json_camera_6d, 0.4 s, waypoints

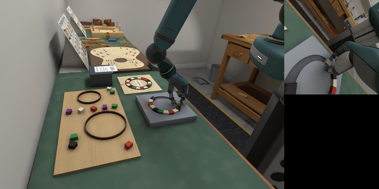R 153 27 736, -1 93 36, 96 -10 28, 12, tips 15 28 124, 15 66 125, 6 44 74. Base. Camera 429, 6 -86 -51
{"arm": {"position": [0.153, 0.027, 0.736], "rotation": [-0.292, -0.342, 0.893, 0.956, -0.096, 0.277], "gripper": 0.012, "thumb": [0.015, 0.028, 0.124], "index": [0.015, 0.066, 0.125], "middle": [0.006, 0.044, 0.074]}, "base": [0.000, 0.000, 0.000]}

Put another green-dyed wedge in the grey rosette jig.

{"arm": {"position": [0.155, 0.023, 0.734], "rotation": [-0.292, -0.341, 0.894, 0.956, -0.094, 0.276], "gripper": 0.014, "thumb": [0.015, 0.025, 0.124], "index": [0.015, 0.069, 0.125], "middle": [0.006, 0.044, 0.074]}, "base": [0.000, 0.000, 0.000]}
